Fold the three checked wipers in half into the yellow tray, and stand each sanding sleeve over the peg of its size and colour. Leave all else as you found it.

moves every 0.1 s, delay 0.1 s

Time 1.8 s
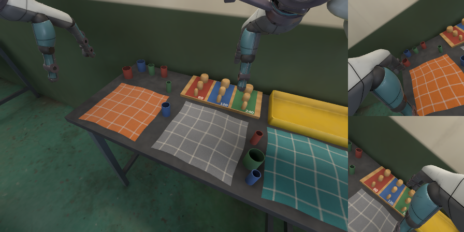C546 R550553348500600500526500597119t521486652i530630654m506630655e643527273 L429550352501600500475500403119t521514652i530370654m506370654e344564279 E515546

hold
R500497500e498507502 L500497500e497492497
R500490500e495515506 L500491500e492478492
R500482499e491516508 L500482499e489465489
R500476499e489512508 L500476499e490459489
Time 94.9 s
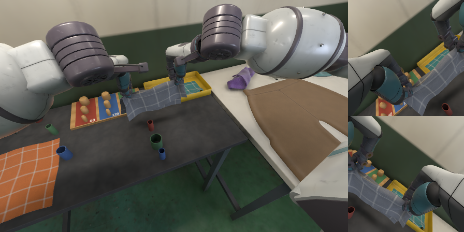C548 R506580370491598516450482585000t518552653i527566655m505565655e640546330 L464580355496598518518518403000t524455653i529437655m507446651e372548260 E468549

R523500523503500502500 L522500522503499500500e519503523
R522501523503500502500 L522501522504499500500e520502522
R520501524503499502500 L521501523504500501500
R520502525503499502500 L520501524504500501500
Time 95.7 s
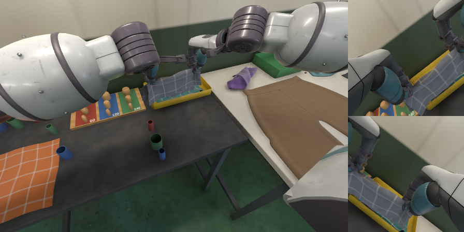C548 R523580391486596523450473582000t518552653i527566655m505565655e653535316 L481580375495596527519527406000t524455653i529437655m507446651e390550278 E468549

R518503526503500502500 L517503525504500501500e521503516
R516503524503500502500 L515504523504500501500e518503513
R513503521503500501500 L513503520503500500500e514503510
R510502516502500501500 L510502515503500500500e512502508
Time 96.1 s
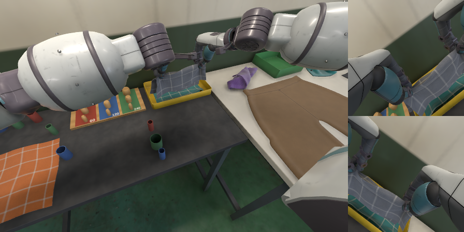C548 R530582401483595527450468581000t518551653i527565655m505565655e655533313 L488582386493595531519532407000t524455653i529437655m507446651e398551284 E468549

R507502511502500501500 L507502511e509502506
R504500506 L503501506
hold
hold
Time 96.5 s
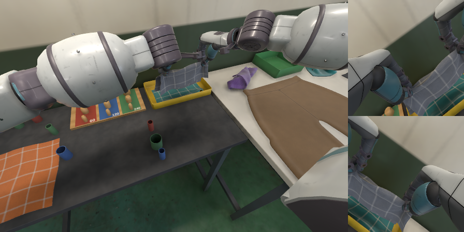C548 R533582406482594529450466580000t518551653i527565655m505565655e656533313 L491583390493594533519534408000t524455653i529437655m507446651e400551286 E468549

hold
L500500500
hold
hold
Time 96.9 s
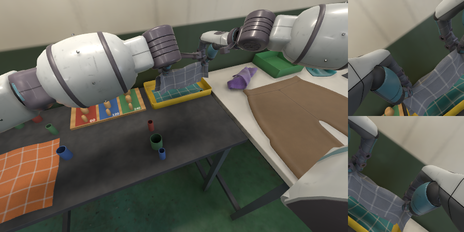C548 R533582406482594529450466580000t518551653i527565655m505565655e656533313 L491583390493594533519534408000t524455653i529437655m507446651e400551286 E468549

hold
hold
hold
hold
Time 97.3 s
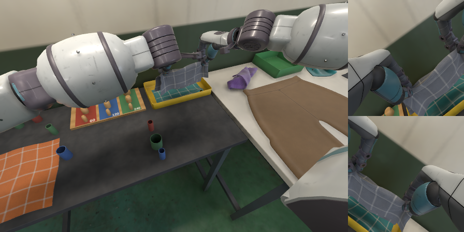C548 R533582406482594529450466580000t518551653i527565655m505565655e656533313 L491582390493594533519534408000t524455653i529437655m507446651e400551286 E468549

hold
hold
hold
hold
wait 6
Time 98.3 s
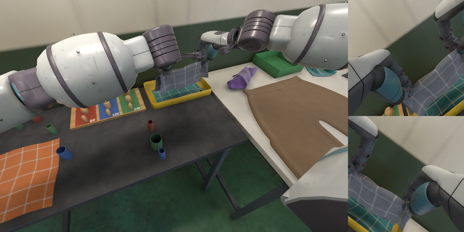C548 R533582406482594529450466580000t518551653i527565655m505565655e656533313 L491582390493594533519534408000t524455653i529437655m507446651e400551286 E468549

hold
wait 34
R501500496 L502500496
R503500492 L503500492
R504500489 L504500489
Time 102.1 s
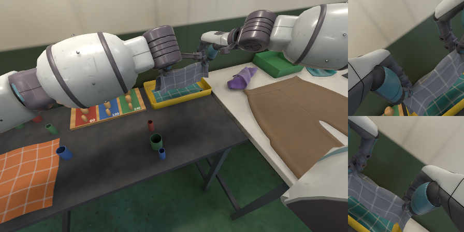C548 R533582404482594529450466580000t518551653i527565655m505565655e657532311 L491583388493594533519534408000t524455653i529437655m507446651e400552285 E468549

R505500486 L505500487
R506501484 L507501484e499500499
R507502483 L507502483e498499499
R507503483 L507502483
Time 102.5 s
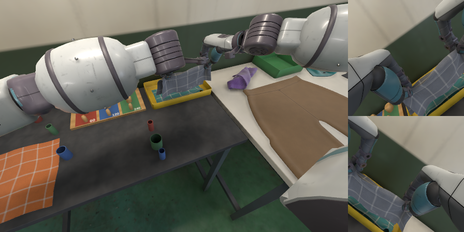C548 R536583398482594530451466580000t518551653i527565655m505565655e659527307 L494583382493594534519534408000t524455653i529437655m507446651e399552285 E468549

R507505483 L506504484
R505509487 L506508487
R503513490 L504514490
R502517493 L503517493e500508498
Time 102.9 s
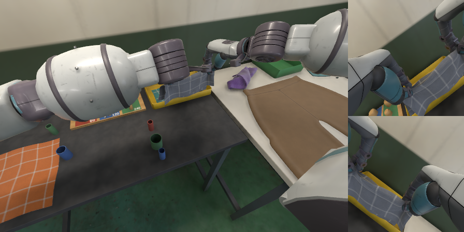C548 R538586392482594529451466580000t518551653i527565655m505565655e661524303 L496586377493594533519534408000t524455653i529437655m507446651e399555284 E468549

R502518495 L502518495e499507498
R502517495 L502518495e500509498
R503517494499499500500 L502518494e501511498
R503517494 L502517493499499500500e500509498
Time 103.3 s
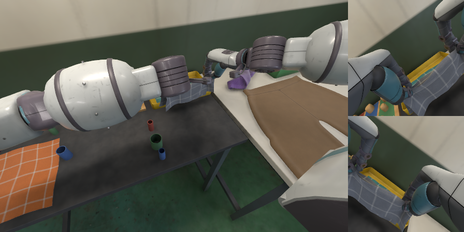C548 R539594390482594529450466580000t518551653i527565655m505565655e662524302 L497594374493594533519534408000t524455653i529437655m507446651e399559283 E468549

R503518493499500500500 L503517493e501508499
R502517493 L504516493499500500500
R503516492499500499500 L504516492498500499500
R504515491498500499500 L503516491498500499500
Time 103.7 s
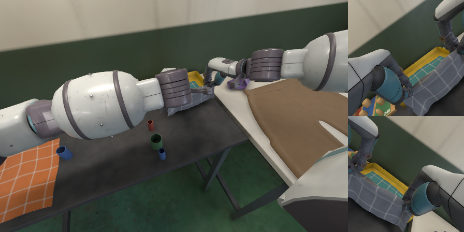C548 R540601386483595528450467580000t518551653i527565655m505565655e662524302 L499601371493595532520532407000t524455653i529437655m507446651e400563283 E468549

R504515491498500499500 L503515491498500500500
R504514490498500499500 L504514490498500500500
R504514489498500498500 L505514489498500500500e501506499
R504514489 L504514489498500500500e500505499
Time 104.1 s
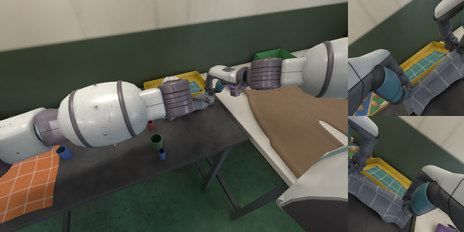C548 R542607382485596525449471581000t518551653i527565655m505565655e662524301 L500608367494596529520530407000t524455653i529437655m507446651e400567282 E468549

R504514489498500499500 L504513489498500500500e500507498
R504514489498500499500 L504514489498500499500e501508498
R504513489498500499500 L505513489498500499500
R504513489498500499500 L505514489497500500500
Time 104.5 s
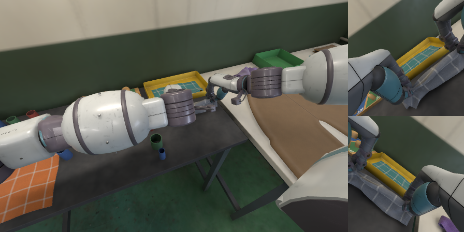C548 R544613377486596523449473582000t518551653i527565655m505565655e663523301 L502613362495596526520527406000t524455653i529437655m507446651e401570281 E468549

R504513488498500499500 L505513489497500500500
R504514488497500498500 L504513488497500499500
R504513488497499498500 L504513488497500499500
R504512490497499498500e502502498 L504512490496500500500
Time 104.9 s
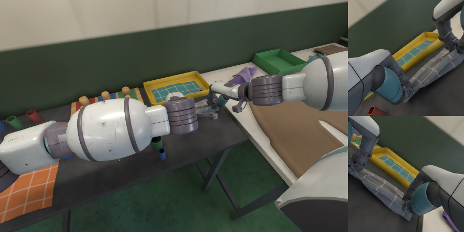C548 R546619372488597519448478583000t518552653i527565655m505565655e663523300 L504619357496597522520523405000t524455653i529437655m507446651e401574280 E468549

R504510491497500498500 L504510491496500500500
R503508494497500498500 L503507493497500499500
R502506495497500498500 L502506495497500499500
R500503498 L501503498
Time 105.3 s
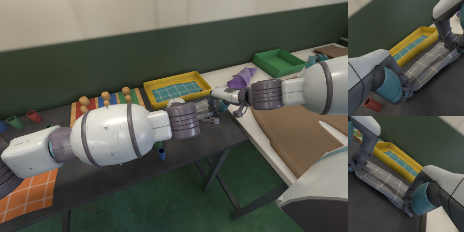C548 R547623369491598515448482583000t518552653i527566655m505565655e663524301 L505623353496598518521518404000t524455653i529437655m507446651e402576280 E468549

R500502499
hold
hold
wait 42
R501501499 L501501499e499497501
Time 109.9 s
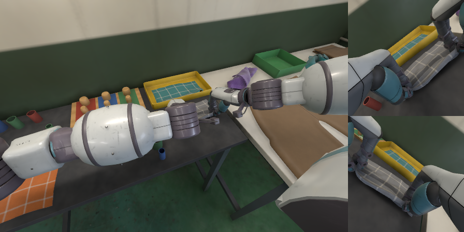C548 R547623369491599515448483584000t518552653i527566655m505565655e663524301 L506623353496598517521517404000t524455653i529437655m507446651e402576280 E468549

R502501498 L501501497
R502502496 L502500495
R502502494 L502500494
R503502494 L502501494
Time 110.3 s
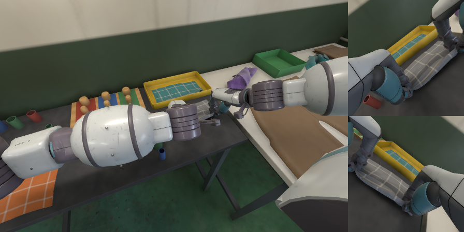C548 R548623367491599515448483584000t518552653i527566655m505565655e663523300 L506623351497598517520517404000t524455653i529437655m507446651e402576280 E468549

R503502494 L502501495
R502501495 L502501496
R501501497 L502501497
L501500498
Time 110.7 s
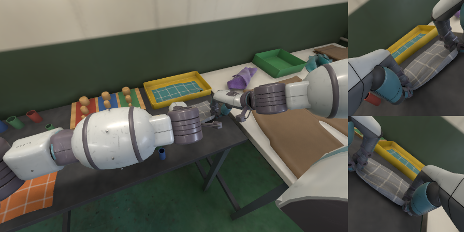C548 R549624365491599515448483584000t518552653i527566655m505565655e664522298 L507624350496598517521517404000t524455653i529437655m507446651e403577280 E468549

R500500499
hold
R500500500
hold
Ri502480491
R501500499499500500500t506517493i502492496m501499498
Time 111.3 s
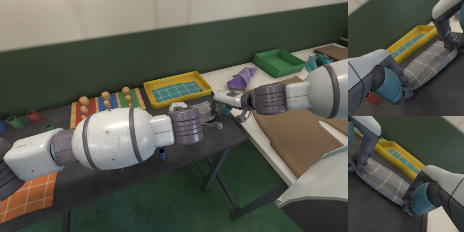C548 R549624365491599515448483584000t518552653i527566655m505565655e664522298 L507624349496598517521517404000t524455653i529437655m507446651e403577280 E468549

R501499498498500499500t504489500i502514500m501517500
R501498498498500499500t503471500i500524500m501524500
R500498498498500499500t504468501i500530500m501529500
R500498499498500499500t501475500i500521500m500518500
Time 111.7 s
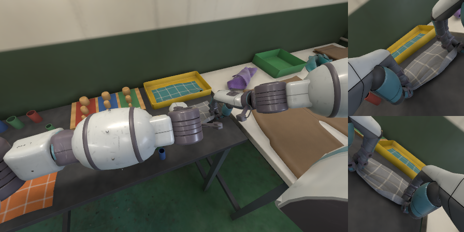C548 R549623364492599512448485584026t521536654i530582655m506583655e664521298 L507624349496598517521517404000t524455653i529437655m507446651e403577280 E468549

R500498499498500499500t500490500i500509500
R500497500498501499500
R500497500498501498500
R499497500498500498500
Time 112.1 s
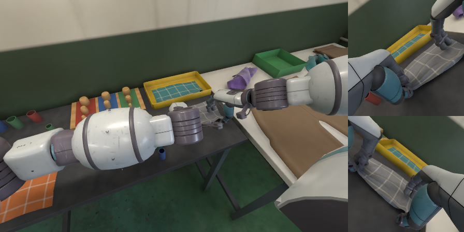C548 R549622364494599510448489585057t522519654i530596655m506596655e663521299 L507624349496598517521517404000t524455653i529437655m507446651e403577280 E468549

R499497500498500499500
R500497500498501499500
R500497500498501499500
R499497500498501499500
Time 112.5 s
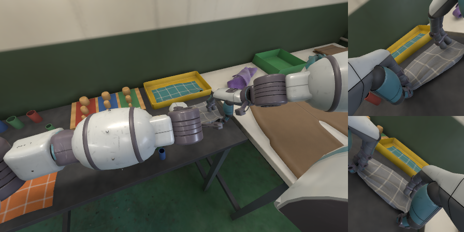C548 R549621363496600507449492585057t522519654i530596655m506596655e663521299 L507624349496598517521517404000t524455653i529437655m507446651e403577280 E468549

R499497500498501499500
R499497500498500499500
R499496500498500499500
R500496500498501498500
